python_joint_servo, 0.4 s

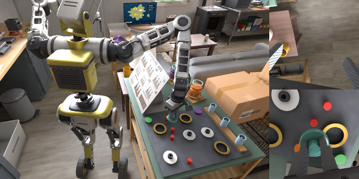R joints 134 57 85 125 90 49 -49, -70 -489 902, 0 0 -100, -71 71 0, 21. L joints 121 21 -104 78 -62 93 -125, 477 86 1156, 0 0 -100, 0 100 0, 110. Torso joints 442. Base. Camera -659 -343 1530, 78 8 -62, 11 -99 1
right.servo_j([2.346, 1.003, 1.486, 2.188, 1.568, 0.862, -0.850])
right.gripper.move(0.021)
left.servo_j([2.107, 0.364, -1.821, 1.370, -1.076, 1.631, -2.184])
left.gripper.move(0.110)
torso.move(0.442)
base.move(0.000, 0.000, 0.000)

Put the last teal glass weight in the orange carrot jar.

right.servo_j([2.264, 0.723, 1.681, 2.089, 1.343, 0.829, -0.335])
right.gripper.move(0.000)
